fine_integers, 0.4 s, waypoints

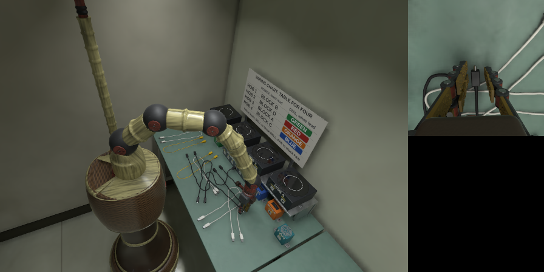R 621 -231 21, 0 0 -100, -92 -40 0, 30. Base. Camera 124 -779 1164, 27 71 -65, 95 -30 7
62145,-23108,2114,26243,-17232,-7,3008,0,0,0

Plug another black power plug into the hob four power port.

61393,-20986,2159,25979,-17634,57,3010,5,-14,-1
